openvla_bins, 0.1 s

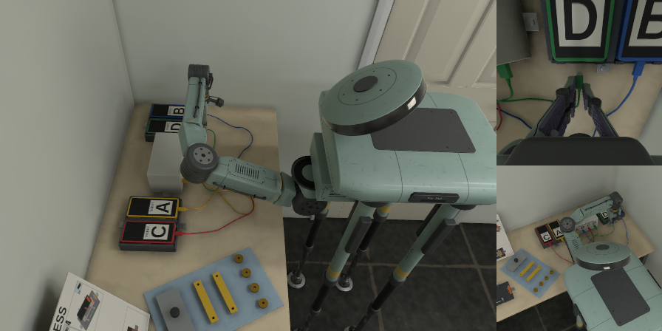R -181 -150 1548, -5 65 76, 0 -76 65, 11. Base. Camera 1983, 5 -65 -76

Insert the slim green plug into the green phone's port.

125 128 128 128 128 128 0 128 128 128
